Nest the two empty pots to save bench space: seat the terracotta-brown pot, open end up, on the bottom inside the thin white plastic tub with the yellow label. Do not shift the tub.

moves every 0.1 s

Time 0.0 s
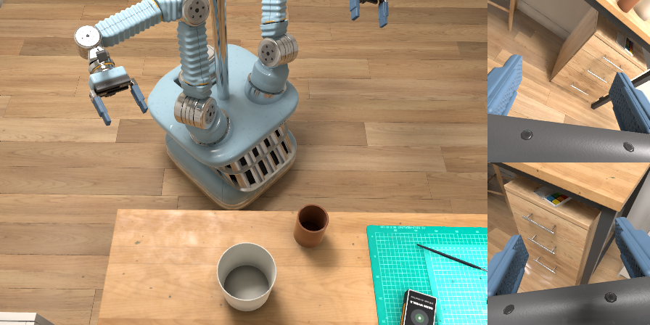C558 R423742436547534419420477444094e459731531 L596742526497533406408462489094e527738614

R500499500 L500499500
R500497500 L500497500
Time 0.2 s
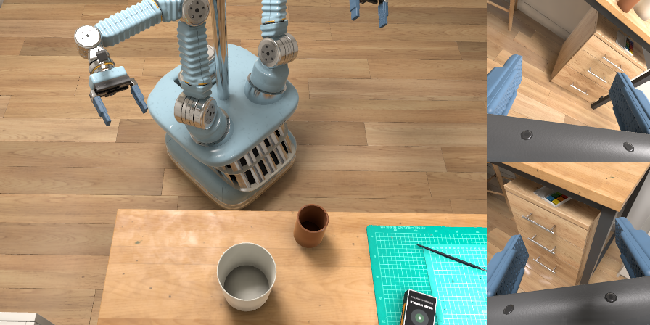C558 R424742436547534419420477444094e459731531 L596742526497533406408462489094e527738614

R500491500e500492500 L500491500e500492500
R500484499e500483500 L500483499e500484500
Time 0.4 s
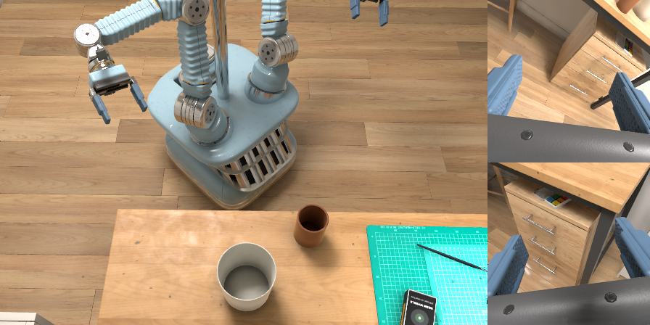C558 R424739436547534419420477444094e459730531 L596739526497533406408462489094e527737614

R500477499e500478500 L500476499e500478500
R500473500e500478499 L499472500e500478499
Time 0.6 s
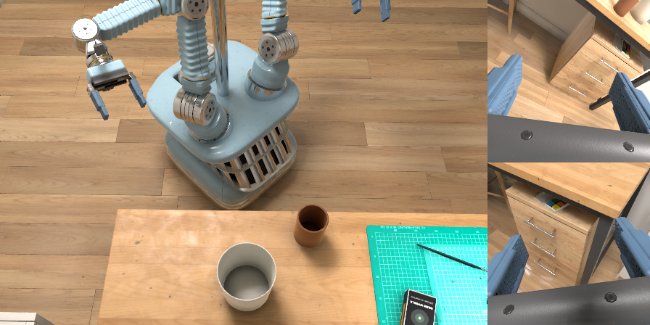C558 R424734436547534419420477444094e459725531 L596734525497533406408462489094e527733614

R499474500e500478499 L499474500e500478499
R499476500e499478500 L500476500e500478500
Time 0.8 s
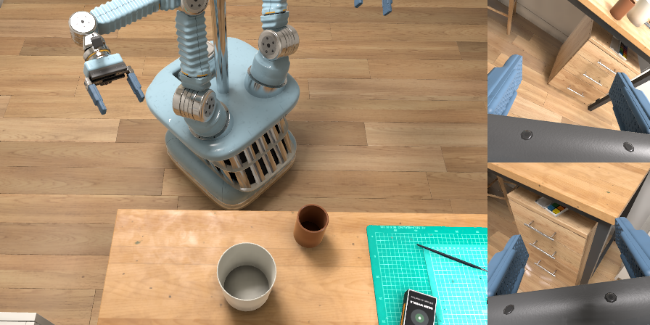C558 R423729436547534419420477444094e459721530 L596729526497533406408462489094e527728614

R500478499e499478500 L500478499e500478500
R500477500e500478500 L500477500e500478500
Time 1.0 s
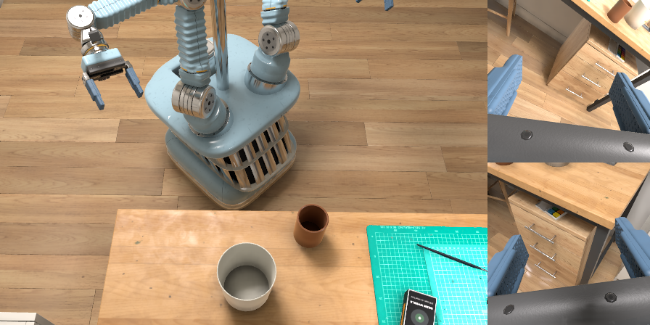C558 R424724436547534419420477444094e459716531 L596724525497533406408462489094e527723614

R500478500e500478500 L500478500e500479500
R499478500e500479500 L500478500e500479500
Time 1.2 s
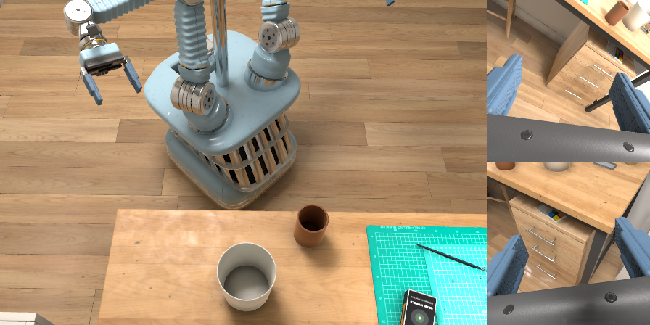C558 R424720436547534419420477444094e459711530 L596720526497533406408462489094e527719614

R500478499e500479500 L499478499e500479500
R500481499e500479500 L499480499e500479501
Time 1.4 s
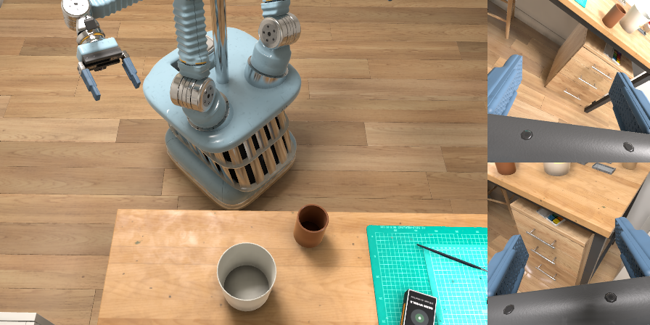C558 R424715436547534419420477444094e459707530 L596716525497533406408462489094e527714614

R500487500e500481501 L500486500e499482502
R499493500
